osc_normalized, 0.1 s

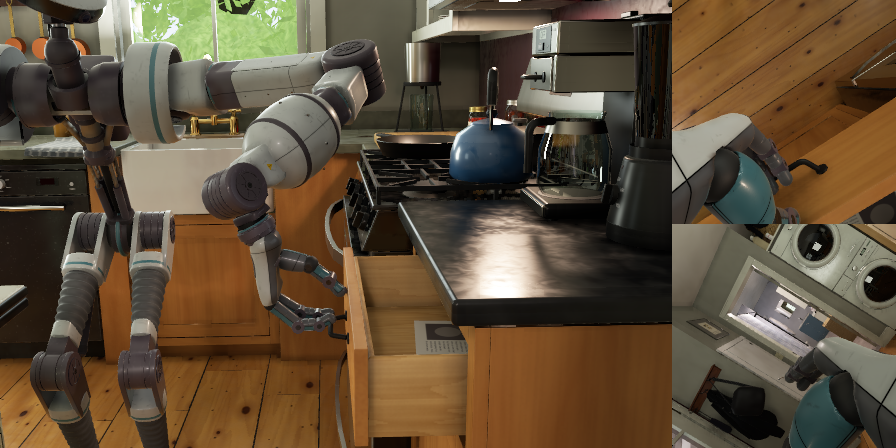R 738 -83 1144, 37 93 6, 93 -37 3, 119, tips 21 -14 152, 30 130 154, 6 130 155. L 618 584 809, -1 91 -42, 1 42 91, 27, tips 21 -35 153, 30 -82 155, 6 -82 155. Camera 1747 582 1198, -98 1 -22, 2 100 -2

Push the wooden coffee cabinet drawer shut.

[0.000, 0.000, 0.000, 0.000, 0.000, 0.000, -1.00, 0.000, 0.000, 0.000, 0.000, 0.000, 0.000, 0.000, 0.000, 0.000, -0.002, 0.143, 0.000, 0.000, 0.000, 0.000, 0.47, 0.000, 0.000, 0.000, 0.000, 0.000, 0.000, 0.000, 0.000, 0.000]
